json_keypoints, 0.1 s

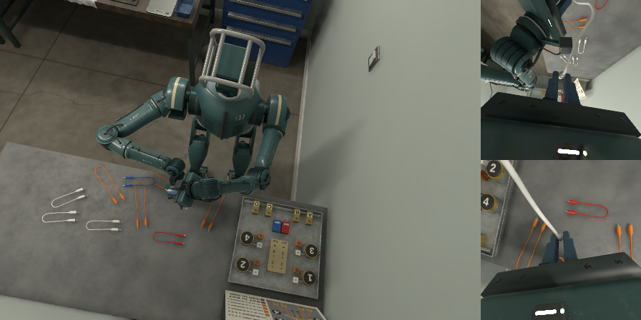R 461 -115 943, 47 20 -86, 39 -92 0, 11. L 470 -142 1163, -11 -64 -76, 99 -16 0, 11. Base. Camera 787 18 2203, -42 6 -91, -12 99 12
{"right": {"points": [403.8, -139.1, 1045.8, 454.8, -100.8, 943.0, 466.8, -129.2, 943.0]}, "left": {"points": [482.8, -65.0, 1254.5, 485.2, -144.8, 1163.5, 455.0, -139.7, 1163.4]}, "base": [0.0, 0.0, 0.000]}

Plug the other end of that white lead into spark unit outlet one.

{"right": {"points": [407.8, -146.7, 1049.7, 460.0, -112.0, 946.9, 468.3, -130.2, 946.9]}, "left": {"points": [494.9, -48.4, 1255.6, 484.7, -118.7, 1158.4, 465.5, -113.2, 1158.4]}, "base": [-0.2, 0.0, 0.000]}
